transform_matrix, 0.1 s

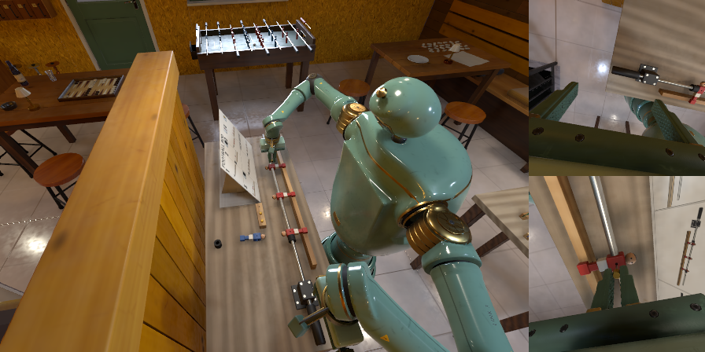R 329 -391 107, 0 0 -100, 100 0 0, 11. L 359 359 334, 0 0 -100, 0 -100 0, 110. Base. Camera 506 453 926, -11 -67 -74, -99 17 -1
right matrix: 0.005 1.000 -0.001 0.329 1.000 -0.005 -0.002 -0.391 -0.002 -0.001 -1.000 0.107; gripper: 0.011
left matrix: 1.000 0.001 -0.001 0.359 0.001 -1.000 0.000 0.359 -0.001 0.000 -1.000 0.334; gripper: 0.110
base: 0.000 0.000 0.000

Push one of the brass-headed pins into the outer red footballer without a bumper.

right matrix: 0.004 1.000 0.000 0.329 1.000 -0.004 -0.002 -0.390 -0.002 0.000 -1.000 0.105; gripper: 0.000
left matrix: 1.000 0.001 0.000 0.359 0.001 -1.000 0.000 0.359 0.000 0.000 -1.000 0.334
